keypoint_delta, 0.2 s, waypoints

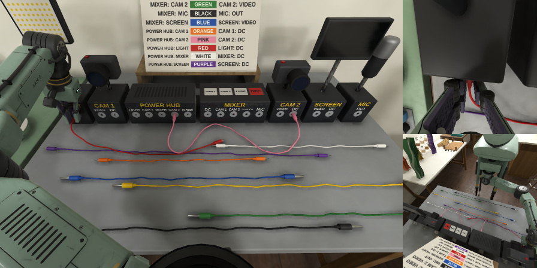R -437 444 511, -20 98 5, 98 20 3, 11. Base. Head 0 46. Camera 1322, 0 72 70, 100 0 0

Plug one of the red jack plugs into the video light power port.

R501500500510502499490497498 E500499
